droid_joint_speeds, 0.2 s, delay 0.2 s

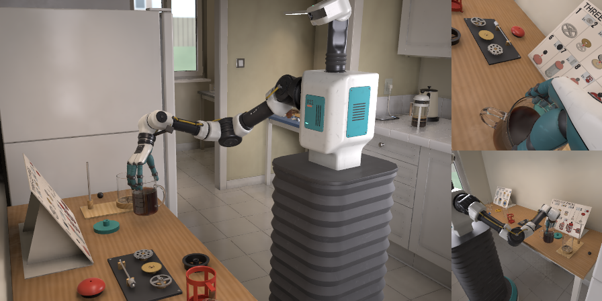R joints 19 52 89 78 -82 -24, 464 -433 156, -13 17 -98, 86 50 -3, 88, tips 14 -6 125, 21 98 126, 4 97 126, -13 97 123, -29 93 108. Torso joints 442. Base. Camera 1051 1027 686, -52 -82 -26, -85 53 1

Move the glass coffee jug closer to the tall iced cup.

[0.08, -0.06, -0.10, 0.15, -0.39, -0.59, 0.23, 0.000, 0.000, 0.000, 0.000, 0.000, 0.000, 0.000, 0.000, 0.000, 0.000, 0.000, 0.000, 0.000, 0.000, 0.000, 0.000, 0.000, 0.000, 0.00]
